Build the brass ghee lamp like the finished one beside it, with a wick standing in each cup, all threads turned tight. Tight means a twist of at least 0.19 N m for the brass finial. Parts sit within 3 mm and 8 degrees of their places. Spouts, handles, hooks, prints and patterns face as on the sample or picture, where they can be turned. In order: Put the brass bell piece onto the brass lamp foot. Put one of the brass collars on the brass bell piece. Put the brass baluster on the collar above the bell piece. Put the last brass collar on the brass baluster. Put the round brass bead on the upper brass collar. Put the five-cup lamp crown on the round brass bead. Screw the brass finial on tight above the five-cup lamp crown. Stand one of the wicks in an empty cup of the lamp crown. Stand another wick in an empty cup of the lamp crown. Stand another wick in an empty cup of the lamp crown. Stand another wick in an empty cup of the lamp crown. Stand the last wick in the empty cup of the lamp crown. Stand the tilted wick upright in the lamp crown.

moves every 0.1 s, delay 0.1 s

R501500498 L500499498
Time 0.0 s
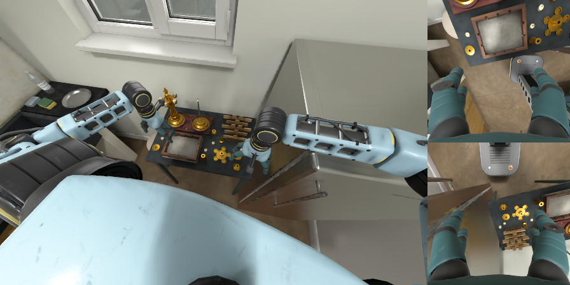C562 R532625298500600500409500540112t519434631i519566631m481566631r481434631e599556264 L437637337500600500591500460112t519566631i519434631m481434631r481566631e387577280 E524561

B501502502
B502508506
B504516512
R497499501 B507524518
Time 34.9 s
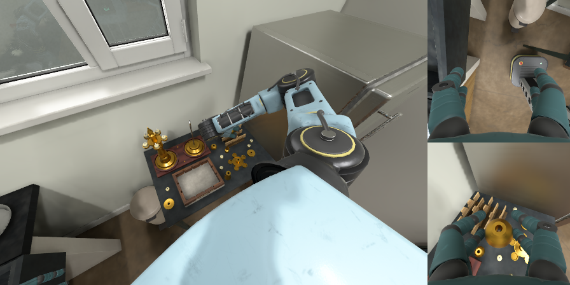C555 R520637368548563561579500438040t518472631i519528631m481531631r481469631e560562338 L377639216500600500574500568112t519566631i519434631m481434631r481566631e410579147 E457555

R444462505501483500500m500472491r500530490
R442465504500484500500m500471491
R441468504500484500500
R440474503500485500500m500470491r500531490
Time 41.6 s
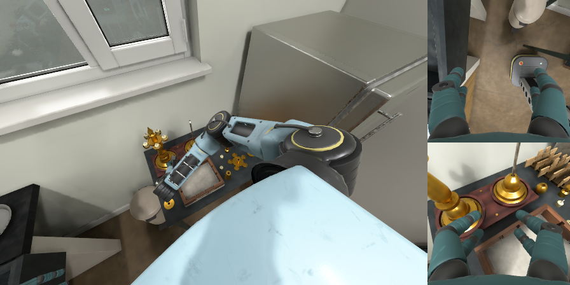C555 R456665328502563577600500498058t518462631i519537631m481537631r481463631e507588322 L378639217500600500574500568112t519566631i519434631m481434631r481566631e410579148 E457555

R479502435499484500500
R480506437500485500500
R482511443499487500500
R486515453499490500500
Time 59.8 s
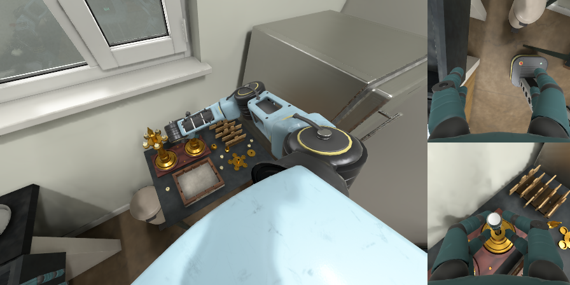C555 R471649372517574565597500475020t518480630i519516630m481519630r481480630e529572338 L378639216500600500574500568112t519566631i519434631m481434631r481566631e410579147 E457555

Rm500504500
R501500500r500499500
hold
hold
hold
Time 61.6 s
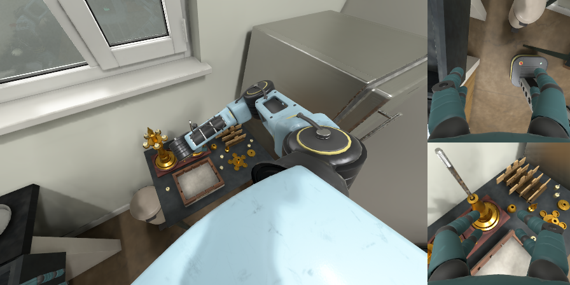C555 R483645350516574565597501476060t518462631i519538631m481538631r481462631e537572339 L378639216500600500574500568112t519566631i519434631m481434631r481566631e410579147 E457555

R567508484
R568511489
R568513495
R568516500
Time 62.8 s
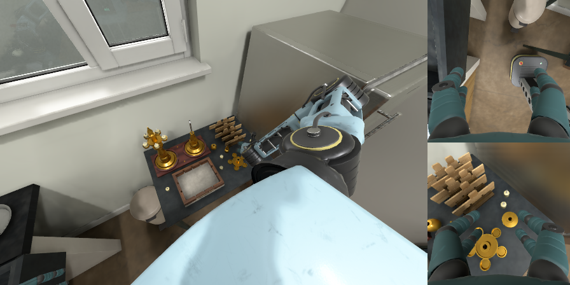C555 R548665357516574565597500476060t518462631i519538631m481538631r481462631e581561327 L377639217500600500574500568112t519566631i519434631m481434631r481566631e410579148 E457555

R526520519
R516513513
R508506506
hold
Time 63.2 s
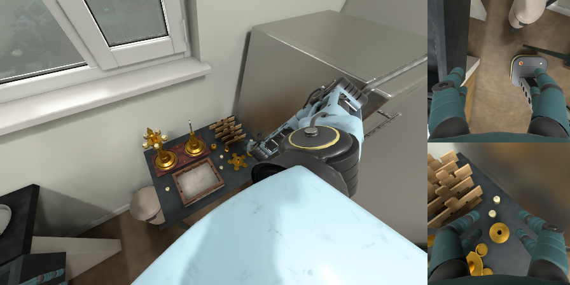C555 R556672363516574565597500476060t518462631i519538631m481538631r481462631e581562326 L377639217500600500574500568112t519566631i519434631m481434631r481566631e410579147 E457555

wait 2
R500500499
hold
R500502499
R500504499
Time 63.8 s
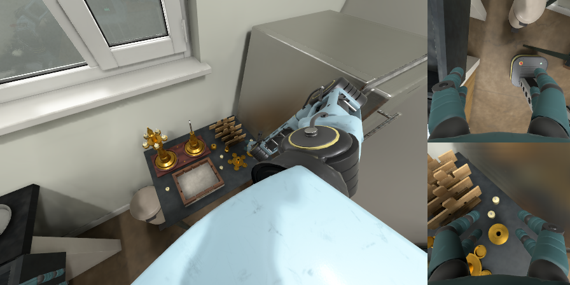C555 R557672364516574565597500476060t518462631i519538631m481538631r481462631e581562327 L377639217500600500574500568112t519566631i519434631m481434631r481566631e410579148 E457555

R500510499
R499518500500501500500
R499524500
R499525500
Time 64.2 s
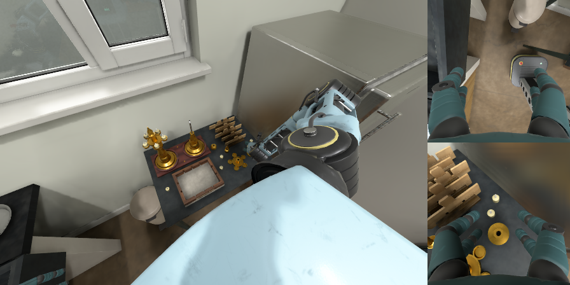C555 R557676364516574565597500476060t518462631i519538631m481538631r481462631e578565328 L377639217500600500574500568112t519566631i519434631m481434631r481566631e409579148 E457555

R500521499
R500515498e493513500
R500508498e498509498
hold
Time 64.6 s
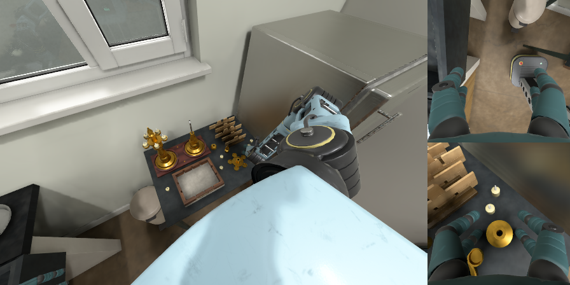C555 R557684364516574565597500475060t518462631i519538631m481538631r481462631e573571329 L377639217500600500574500568112t519566631i519434631m481434631r481566631e410578147 E457555

hold
R501500500
Rt500511500i500489500m500489500r500511500
R501501500t500508499i500487499m500487499r500513499
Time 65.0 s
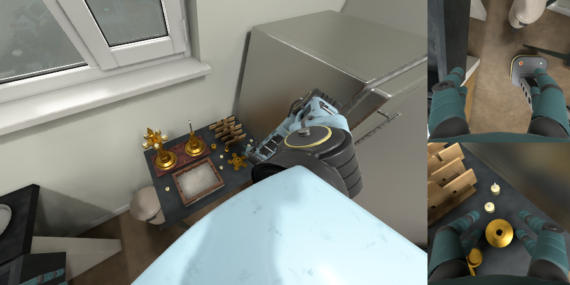C555 R556685364516574565597500475060t518462631i519538631m481538631r481462631e573572329 L377639217500600500574500568112t519566631i519434631m481434631r481566631e410579148 E457555

Rt500520495i500469492m500469492r500531492
Rt500531488i500455478m500454478r500546478
Rt500526490i500463481
Rt500488505i500519507m500498501r500502501
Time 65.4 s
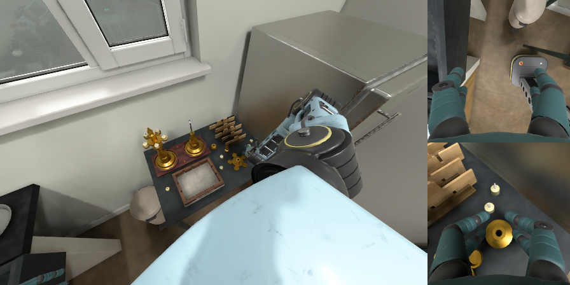C555 R557685364516574565597500475008t519484626i519509625m481529630r481471631e574572329 L377639217500600500574500568112t519566631i519434631m481434631r481566631e410579148 E457555

Ri500527511m500498501
Rm500497501
Rr500504500
Rm500495500r500505500
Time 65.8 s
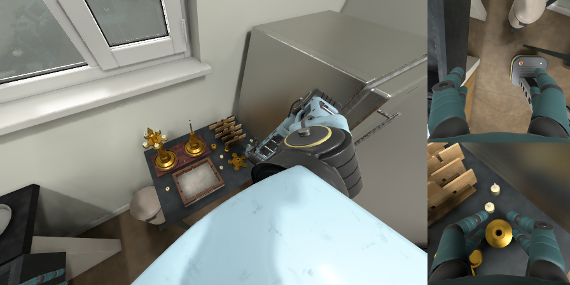C555 R557685364516574565597500475032t518474631i519523630m481530631r481470632e574572329 L377639217500600500574500568112t519566631i519434631m481434631r481566631e410579148 E457555

Rr500506499
Rm500494499
Rm500493499r500507499
hold
Rm500492499r500508499
Rr500509499
Rm500491499r500509498
Rm500491498r500510498
Rm500490498
Rr500511498
R501499499m500489498
R501495499r500512498
R500488500m500488498
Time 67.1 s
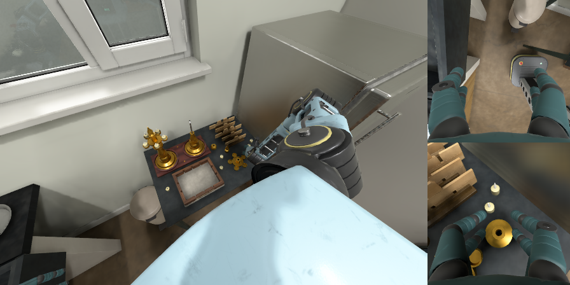C555 R557684364516575565597500475038t518473631i519527631m481530632r481470632e574572329 L377639217500600500574500568112t519566631i519434631m481434631r481566631e410578148 E457555

R498482500r500512497
R494477502m500487497r500513497
R487473505
R479467508m500486497
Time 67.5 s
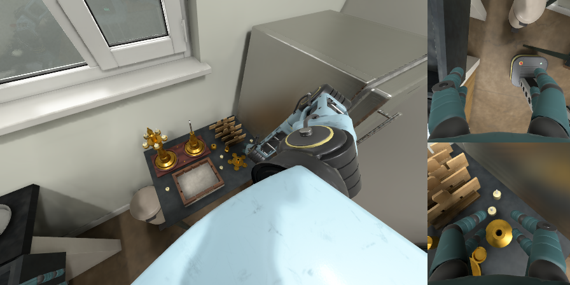C555 R555678364516575565597500475038t518473631i519527631m481530632r481470631e577568328 L377639217500600500574500568112t519566631i519434631m481434631r481566631e410578147 E457555

R469461512r500514497
R462456514m500485497
R457454515r500515496
R454453514m500484496
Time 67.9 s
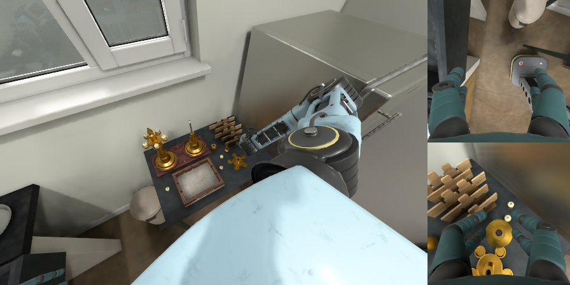C555 R544665369517575565597500475038t518473631i519527631m481530632r481470631e580562327 L377639217500600500574500568112t519566631i519434631m481434631r481566631e409578147 E457555

R452454514
R451455513r500516496
R450457512501499500500m500483496
R449457510r500517496
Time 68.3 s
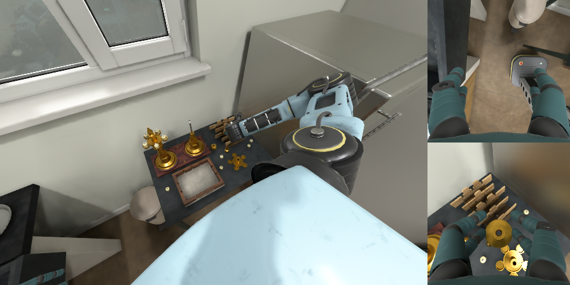C555 R527648374517575564597500475038t518473631i519527631m481530631r481470631e578560329 L377639217500600500574500568112t519566631i519434631m481434631r481566631e410579147 E457555

R448458508
R447458507m500482495r500517495
R446460505r500518495e462498518
R445461503m500481495
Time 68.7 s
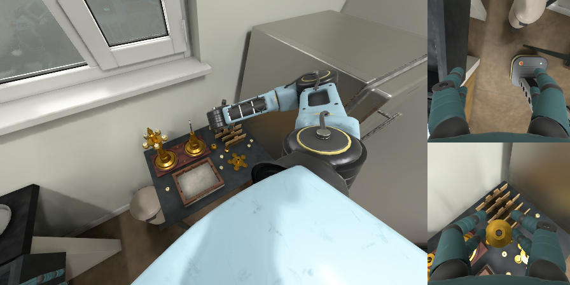C555 R508634377516574565597500476038t518473631i519527631m481529631r481470631e570561334 L377639217500600500574500568112t519566631i519434631m481434631r481566631e410578147 E457555

R444462500r500519495
R443465496m500481495
R443469492
R447477490m500480495r500520495
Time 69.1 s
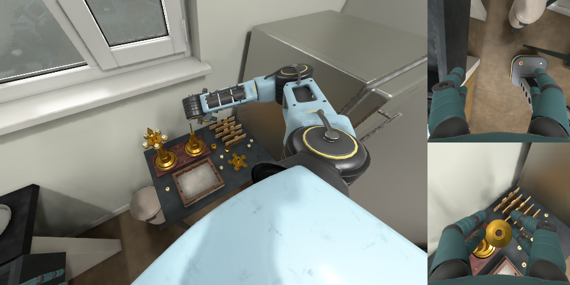C555 R491622378516574565597500476038t518473631i519527631m481529631r481471631e555559340 L377639216500600500574500568112t519566631i519434631m481434631r481566631e410578147 E457555

R454487488
R465497489m500479494r500521494
R477503491
R489504494
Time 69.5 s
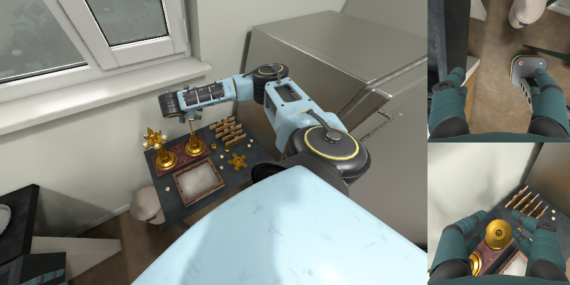C555 R473617374517574565597500476038t518473631i519527631m481529631r481471631e540560342 L378639216500600500574500568112t519566631i519434631m481434631r481566631e410578147 E457555

Rm500478494r500522494
hold
hold
Rr500523494
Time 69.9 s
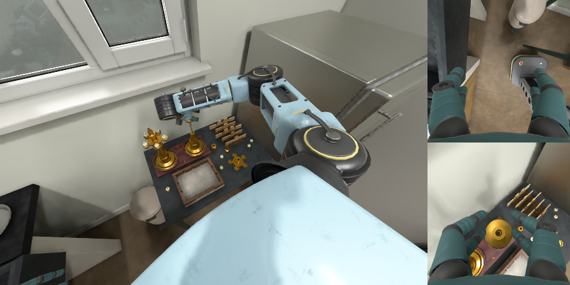C555 R470618373516574565597500476038t518473631i519527631m481529631r481471631e536561342 L378639216500600500574500568112t519566631i519434631m481434631r481566631e410578147 E457555

Rm500477493r500523493
R501501500
R501505500m500476493r500524493
R501509500
R501511500
R501515500m500475493r500525493
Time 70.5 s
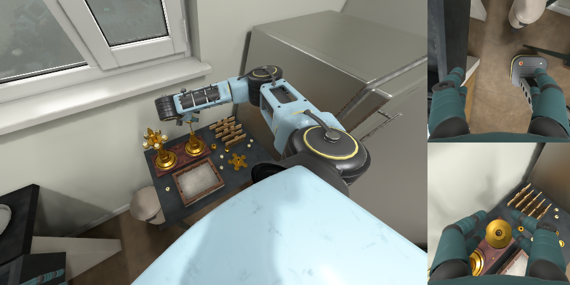C555 R470620373516574565597500476038t518473631i519527631m481529631r481471631e536562342 L378639216500600500574500568112t519566631i519434631m481434631r481566631e410578147 E457555

R501522499
R501531499m500475492r500525492
R501539499500500500500r500526492
R501541499m500474492
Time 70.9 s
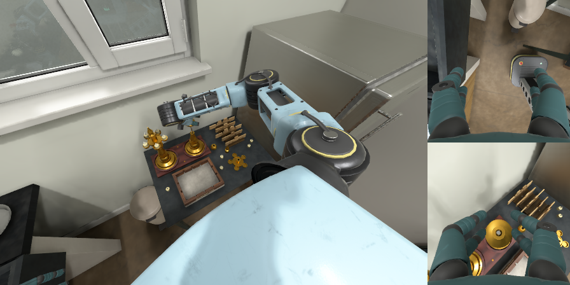C555 R470627373516574565597500476038t518473631i519527631m481529631r481471631e535565341 L378639216500600500574500568112t519566631i519434631m481434631r481566631e410578147 E457555

R501537499
R501528499t500488500i500512500m500486496r500515496
R501519499t500486500i500514500m500490497r500511497
R502511499m500492497r500509497
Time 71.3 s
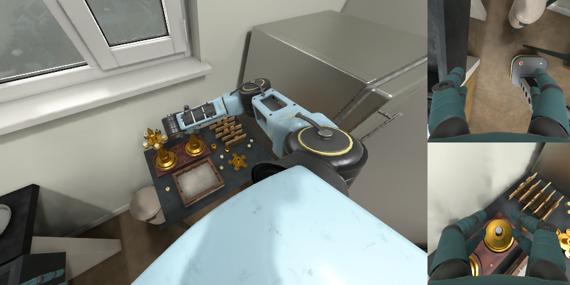C555 R470641373517574565597500476043t518470632i519529631m481529631r481470631e532570339 L378639216500600500574500568112t519566631i519434631m481434631r481566631e410578147 E457555

Rm500494498r500506498
R501501499i500503500m500496499r500504498
Rm500498499r500502499
Rm500500499r500500499
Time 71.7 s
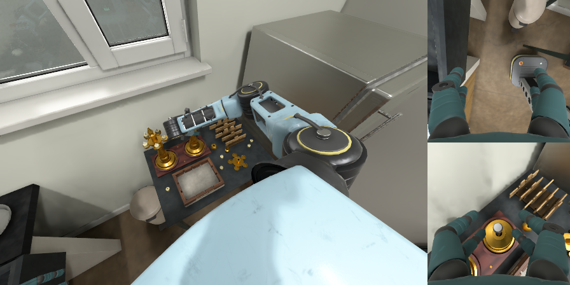C555 R470644373517574565597500476065t518459631i519540631m481530631r481470631e531572339 L378639216500600500574500568112t519566631i519434631m481434631r481566631e410578147 E457555

Rm500502500r500499500
Rm500503500r500497500
Rm500505501r500495501
Rm500508501r500492501
Rm500507501r500492501
R501499497m500505500
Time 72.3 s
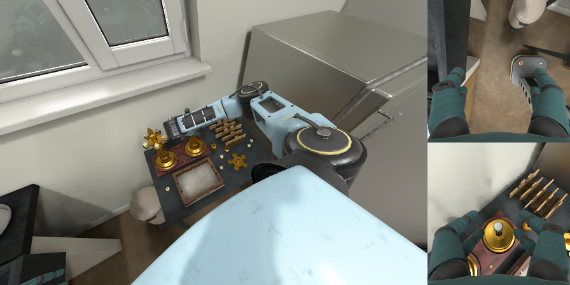C555 R470644373516574565597500476066t518459631i519541631m481536631r481464631e531572339 L378639216500600500574500568112t519566631i519434631m481434631r481566631e410578147 E457555

R499497492m500503500r500497500
R497495483
R494492473
R494492469
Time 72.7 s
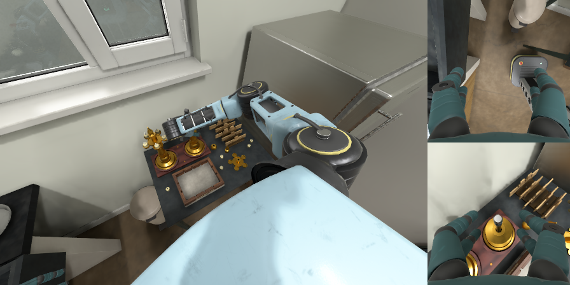C555 R470643370516574565597500476066t518459631i519541631m481541631r481459631e531572339 L378639216500600500574500568112t519566631i519434631m481434631r481566631e410578147 E457555

R496492470
R504494471498502500500t500511500i500488500m500488500r500512500
R514495470495506501500
R528498470489512503500t500501500i500498500m500498500r500502500
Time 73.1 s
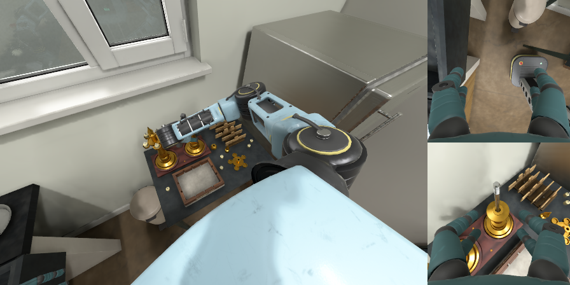C555 R468641361516574565597500476065t518459631i519541631m481541631r481459631e529572338 L378639217500600500574500568112t519566631i519434631m481434631r481566631e410578147 E457555

R542503472484518506500t500510498i500485497m500485497r500515497e533496504
R550511481480523508500t500504500i500497500m500497500r500503500e545495503
R552520493479525510500t500511498i500484497m500484497r500516497
R548529508479526512500t500499501i500503501m500503501r500498501
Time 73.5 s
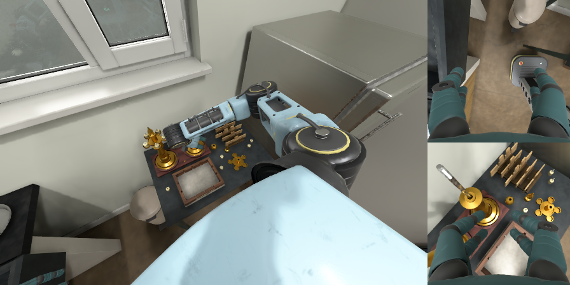C555 R480642350522585548591501458038t518472631i519526630m481526630r481473630e540572339 L378639217500600500574500568112t519566631i519434631m481434631r481566631e410578147 E457555

R541535521480527514500r500496501
R532540531481527516500t500496501
R524544538483526517500i500503500
R518544542486523517500m500501500
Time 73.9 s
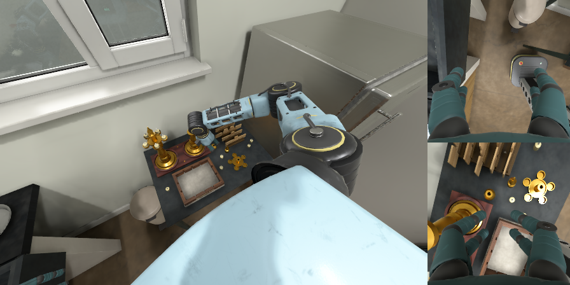C555 R493652353519596522575500434039t518472631i519527631m481527631r481473631e555571337 L377638217500600500574500568112t519566631i519434631m481434631r481566631e410578147 E457555

R513541541490519515500
R508534534494513511500
R504524523497507506500
R502514513499503503500
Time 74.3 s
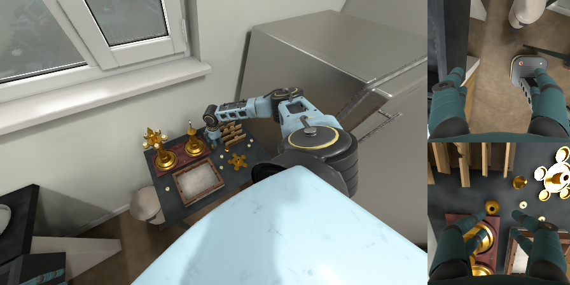C555 R499667366504600502555499416042t518471631i519529631m481529631r481471631e556575336 L377638217500600500574500568112t519566631i519434631m481434631r481566631e410578147 E457555

hold
hold
R500500500
hold
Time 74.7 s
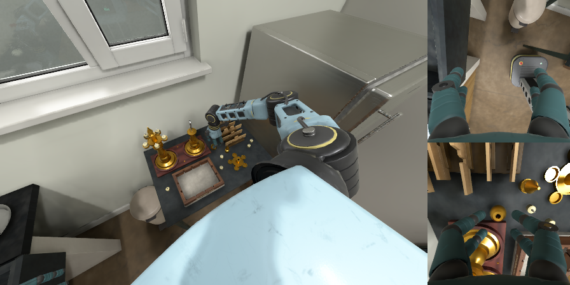C555 R499672371500600500551500414042t518471631i519529631m481529631r481471631e554577335 L378638217500600500574500568112t519566631i519434631m481434631r481566631e410578147 E457555

hold
R500503500501500500500
R500507499
R499515499
R499521499
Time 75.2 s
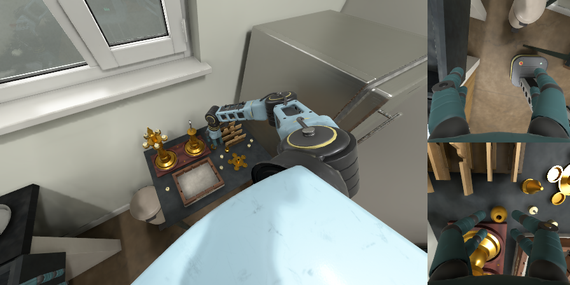C555 R499674371500600500551500414042t518471631i519529631m481529631r481471631e553578335 L377638217500600500574500568112t519566631i519434631m481434631r481566631e410578147 E457555

R500524499
R500523499
R501518499
R501512499
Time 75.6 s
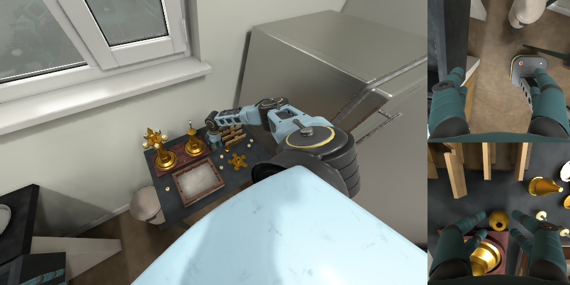C555 R499682371500600500551500414042t518471631i519529631m481529631r481471631e549582334 L377638216500600500574500568112t519566631i519434631m481434631r481566631e410578147 E457555

R501506500
hold
hold
Rt500507500i500494500m500494500r500506500
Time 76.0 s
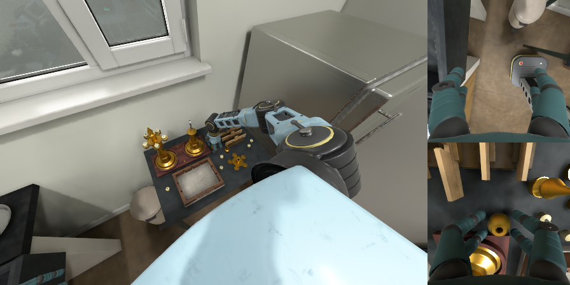C555 R499685371500600500551500414042t518471631i519529631m481529631r481471631e547584333 L378638216500600500574500568112t519566631i519434631m481434631r481566631e410578147 E457555

Rt500513500i500488500m500488500r500513500
R500500499t500513500i500488500m500488500r500513500
Rt500506500i500493500m500494500r500506500
Rt500501499i500498500m500500499r500505499
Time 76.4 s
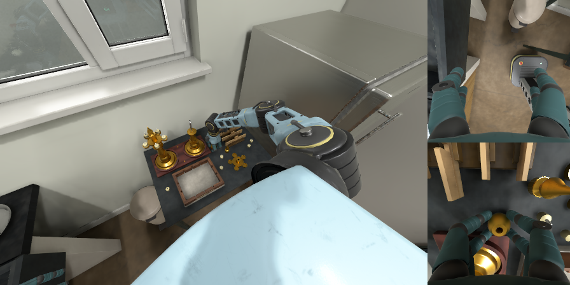C555 R499685371500600500551500414021t519482632i519519631m481520632r481482632e547584333 L377638217500600500574500568112t519566631i519434631m481434631r481566631e410578147 E457555

Rt500512495i500484494m500482493r500516493
Rt500522489i500471485m500468484r500530484
Rt500525488i500465480m500463479r500534480
Rt499517492i500474487m500472486r500527486
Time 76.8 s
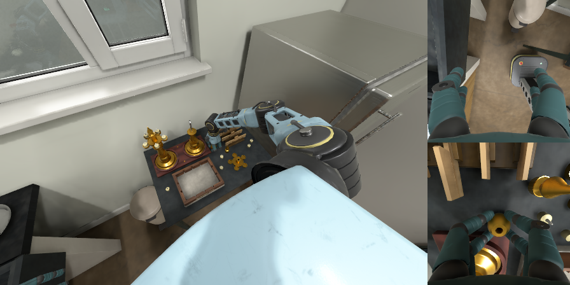C555 R499685371500600500551500414014t519486629i519516630m481517630r481485630e547584333 L377638216500600500574500568112t519566631i519434631m481434631r481566631e410578147 E457555

Rt499514495i500478490m500476489r500523489
Rt499513495i500479490m500477490
Rr500522489
hold
Rt499512495i500480491m500479490r500521490
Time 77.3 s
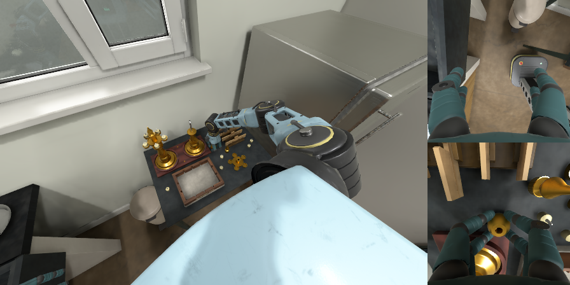C555 R499685371500600500551500414013t520486630i519516630m481517630r481485630e547584333 L377638216500600500574500568112t519566631i519434631m481434631r481566631e410578147 E457555

Ri500481492m500479491r500520491
hold
Rm500480491
hold
hold
R501499498
hold
hold
R500499499
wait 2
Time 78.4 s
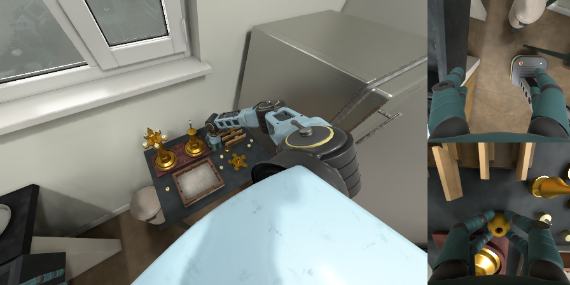C555 R499685371500600500551500414013t520486630i519516630m481517630r481485630e547584333 L377638216500600500574500568112t519566631i519434631m481434631r481566631e410578147 E457555

R500495499
R501489499
R500481500
R499473500
R496464500500503500500t499513495i500479491m500478490r500522490
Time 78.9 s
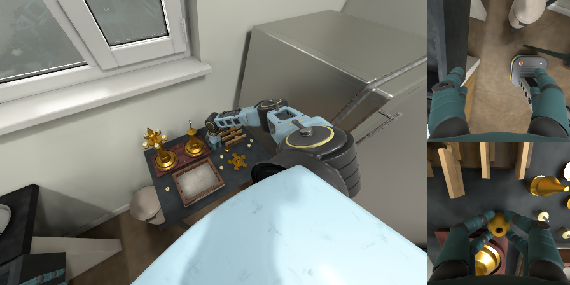C555 R499682371500600500551500414013t520486630i519516630m481517630r481485630e549582333 L378638216500600500574500568112t519566631i519434631m481434631r481566631e410578147 E457555

R493456499500505500500t499515494i500477489m500475488r500525488e512479507
R489447499500508500500t499516493i500474487m500472486r500527486e510476508
R486441499499510500500m500473486
R483437499499513500500i500475488m500474487r500526487
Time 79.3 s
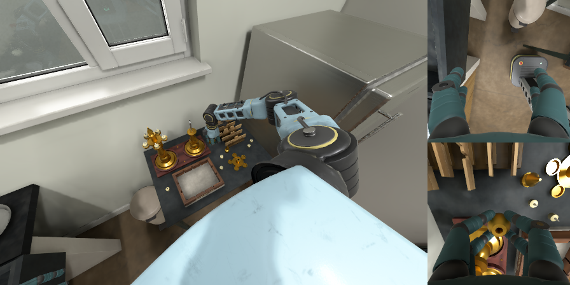C555 R496668371500600501547501412013t520487630i519516630m481517630r481485630e553576336 L378639216500600500574500568112t519566631i519434631m481434631r481566631e410578147 E457555

R481436499499514500500i500476488r500525487
R479436499500516500500
R477437498500516500500
R475437499500516500500t498514494i500477489m500475488r500524488
